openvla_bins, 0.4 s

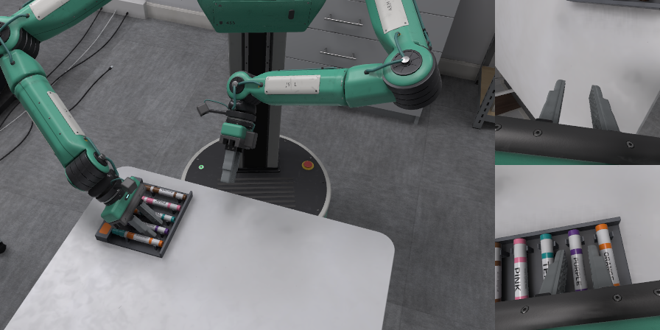R -223 148 1213, 61 65 44, -30 71 -64, 27. L -44 29 1182, -20 98 3, 23 2 97, 32. Base. Camera 1026, 0 -67 -74

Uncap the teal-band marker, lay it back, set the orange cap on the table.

131 107 117 128 128 128 63 128 128 128 128 128 128 73 128 128 128
